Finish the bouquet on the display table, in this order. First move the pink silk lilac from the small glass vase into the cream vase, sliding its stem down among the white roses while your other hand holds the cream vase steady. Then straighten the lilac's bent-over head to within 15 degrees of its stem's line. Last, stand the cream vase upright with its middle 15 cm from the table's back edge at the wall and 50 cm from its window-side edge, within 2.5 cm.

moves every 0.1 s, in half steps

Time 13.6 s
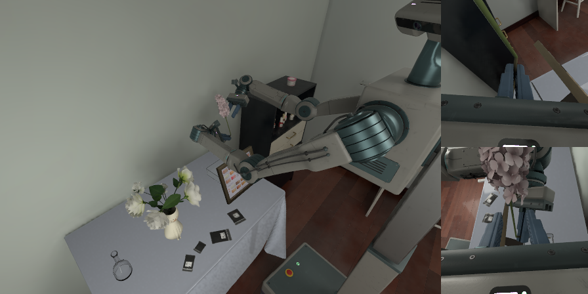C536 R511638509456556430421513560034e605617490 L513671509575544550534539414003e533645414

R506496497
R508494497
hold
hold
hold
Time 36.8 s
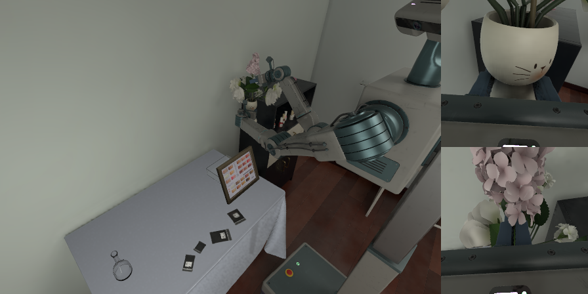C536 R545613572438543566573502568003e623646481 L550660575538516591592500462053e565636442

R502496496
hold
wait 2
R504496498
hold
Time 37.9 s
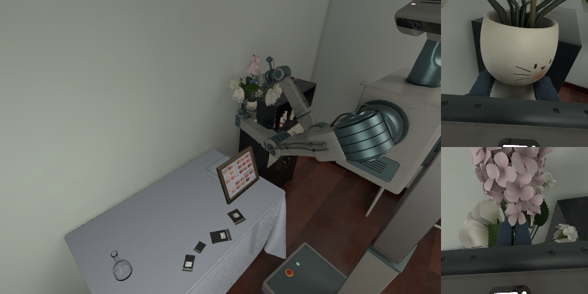C536 R545613573438543565573502568003e623646481 L550660575537516591593500462053e564636442

hold
hold
hold
hold
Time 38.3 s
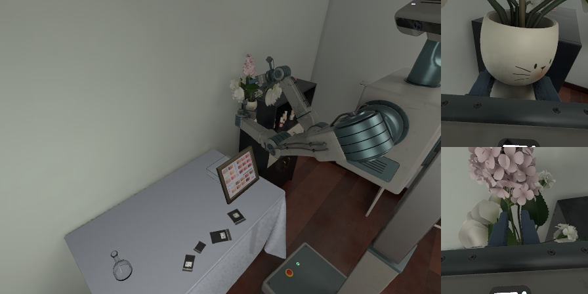C536 R545613573438544565573502568018e623646481 L550660575537516591593500462053e564636442

hold
hold
R510488485
R521480474
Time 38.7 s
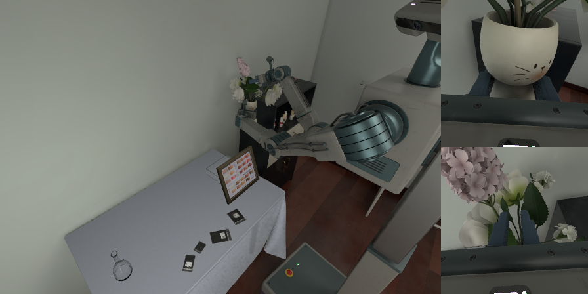C536 R545613572438544565573502568018e623646481 L550660575538516591593500462053e564636442

R538470458
R555458444
R572444436
R584432437
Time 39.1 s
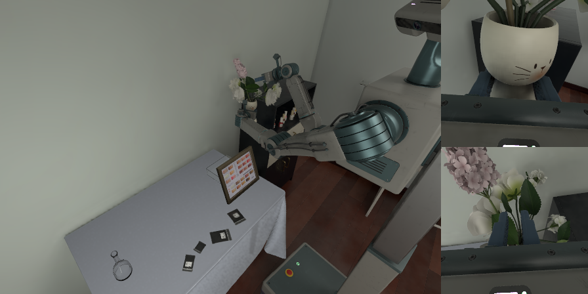C536 R553607564438543565573502568018e624648478 L550660575538516591592500462053e564636442

R589428443
R587430451
R572440460
R555454470
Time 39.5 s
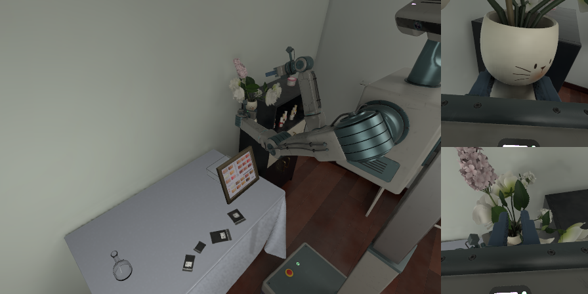C536 R566597557438543565573502568018e626649480 L550660575538516591593500462053e564636442

R534470480
hold
hold
hold
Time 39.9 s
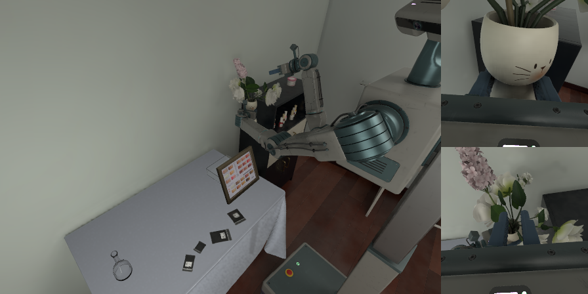C536 R569595556438544565573502568018e627649481 L550660575537516591593500462053e564636442

hold
L495490486
L486486477500498500500
L472482465500496500500
L461478452500494500500
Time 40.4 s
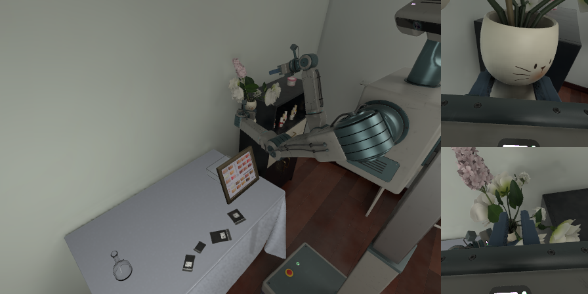C536 R569595556438544565573502568018e627649481 L548659573537516592593500463053e565638440

L447474437502494500500
L436470424502492500500
L423470413502490500500
L412474403502488500500
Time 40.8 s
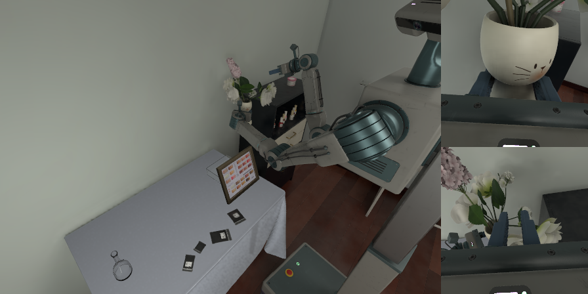C536 R569595556438544565573502568018e627649481 L538656563533516593594500467053e564647432

L407478395502486500500
L402484391502486500500
L402488389500484500500
L400494390500484500500
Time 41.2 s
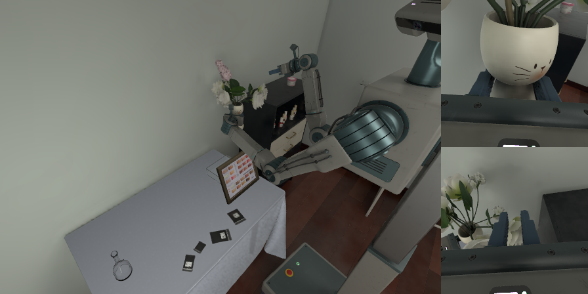C536 R569595556438544565573502568018e627649481 L523654547526516595597500474053e560655420

L400500390500484502500
L400504390502484502500
L400510392502484502500
L402514391502482500500
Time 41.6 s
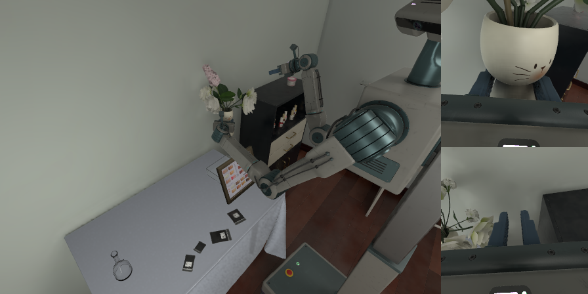C536 R569595556438544565573502568018e627649481 L507656530517516597598500482053e553661406

L402518391500482500500
L402524391500482500500
L403524393500482500500
L403530395500482500500
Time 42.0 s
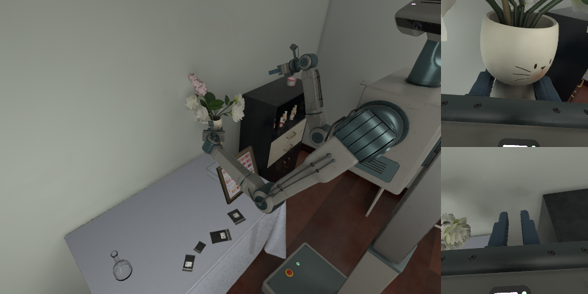C536 R569595556438544565573502568018e627649481 L491660514508516598600500492053e546664391

L401532398500480500500
L401536400500480502500
L399540402500480502500
L400544404500480502500
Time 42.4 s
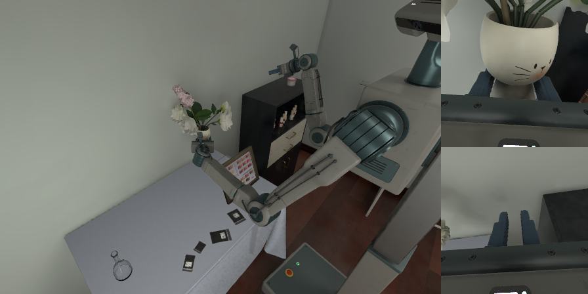C536 R568595556438544565573502568018e627649481 L475666499498516599600500502053e539664378

L398546408500478500500
L396550410500476500500
L395552414500476500500
L393556419500476500500
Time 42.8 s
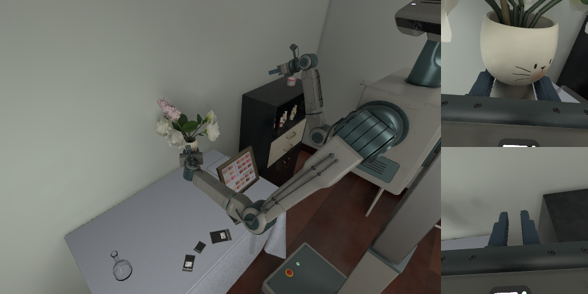C536 R568594556438544565573502568018e627649481 L458675485486516598599500514053e533661369

L394558425500476500500
L392560429500474500500
L399560438500474500500
L406558445500476500500
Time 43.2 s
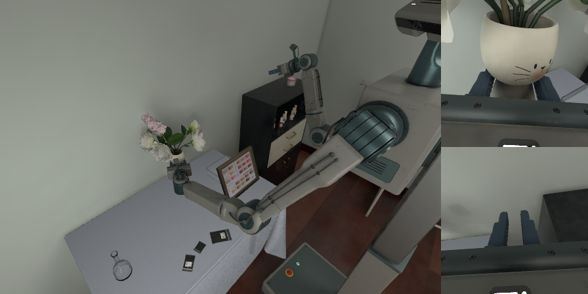C536 R568595556438544565573502568018e627649482 L441685474474516595596500527053e528658368

L419550458500478500500
L434542467498482500500
L451530477498486500500
L466520483500490502500
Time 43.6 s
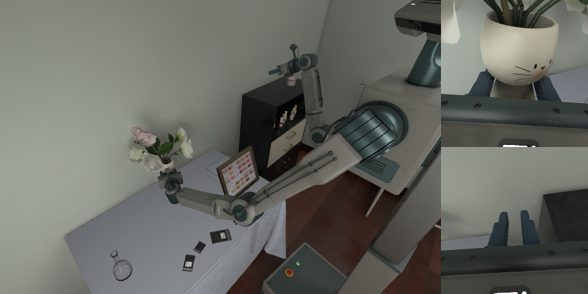C536 R568595556438544565573502568018e627649482 L429694468464516592593500537053e523653373

L481510490
hold
L500494498500498500500
hold
